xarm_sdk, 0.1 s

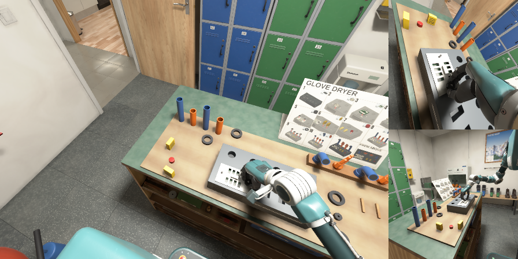R 430 -58 103, -1 -1 -100, 73 68 -1, 17, tips 14 31 124, 24 63 125, 6 63 125, -9 40 58, -21 40 53. Base. Camera 122 25 732, 56 25 -79, 40 -92 0
arm.set_servo_cartesian([429.6, -57.8, 102.8, -179.2, -0.1, 132.9])
arm.set_gripper_position(155)
arm.move_thumb(13.6, 30.7, 124.1)
arm.move_index(24.2, 63.3, 125.2)
arm.move_middle(5.9, 63.0, 124.6)
arm.move_ring(-9.3, 39.7, 58.4)
arm.move_little(-21.0, 39.6, 53.2)
base.move(0.0, 0.0, 0.0)

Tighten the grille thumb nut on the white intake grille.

arm.set_servo_cartesian([428.9, -56.0, 102.5, -179.7, 0.4, 101.5])
arm.set_gripper_position(24)
arm.move_thumb(17.1, 44.3, 119.9)
arm.move_index(22.9, 56.7, 123.7)
arm.move_middle(5.7, 56.9, 122.2)
arm.move_ring(-9.9, 40.3, 57.2)
arm.move_little(-21.0, 40.5, 51.3)
base.move(-0.2, 0.0, 0.0)
